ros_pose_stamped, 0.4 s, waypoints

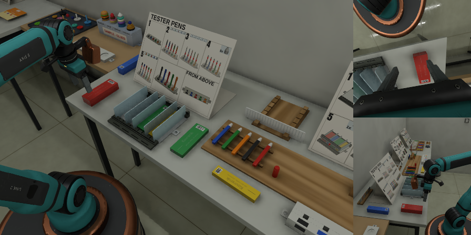R 283 197 118, 10 3 -99, -30 96 0, 74. Base. Camera 143 -735 734, 37 63 -68, 84 -54 -5
pose: {position: {x: 0.2832, y: 0.1969, z: 0.1175}, orientation: {x: -0.150, y: 0.987, z: 0.007, w: 0.052}}
gripper: {position: 0.0737}
base: {forward: 0.0000, left: 0.0000, turn_left: 0.000}

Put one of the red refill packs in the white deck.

pose: {position: {x: 0.2833, y: 0.1970, z: 0.1175}, orientation: {x: -0.149, y: 0.987, z: 0.008, w: 0.052}}
base: {forward: -0.0130, left: 0.0346, turn_left: 0.001}
